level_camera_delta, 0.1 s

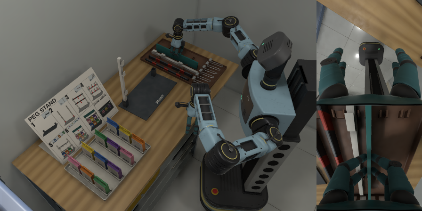R 125 1180 1407, 0 100 0, 59 0 81, 2, tips 19 -10 131, 19 9 131, -19 9 131, -19 -10 131. L 160 1041 760, -5 100 6, 9 -5 99, 112, tips 19 66 131, 19 -66 131, -19 -66 131, -19 66 131. Base. Camera 2015, 0 77 63, 100 0 0

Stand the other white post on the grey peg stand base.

R500477500500500500498t500512494i500480490m500481490r500518491 L500500500 B500500500
